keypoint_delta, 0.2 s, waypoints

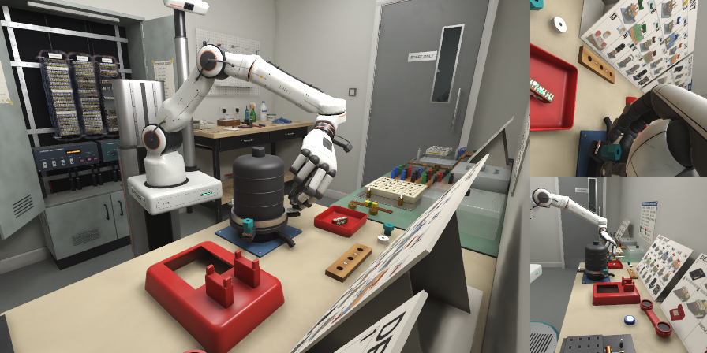R 88 270 704, -58 81 -8, 15 1 -99, 30, tips 21 41 177, 34 93 178, 8 92 177, -13 57 88, -30 56 79. Base. Camera 361, 0 29 96, 100 -1 0

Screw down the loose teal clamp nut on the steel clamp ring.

R491499524503502443532501462t500501500i500498500m501500501r499500504l500499504 B500500500
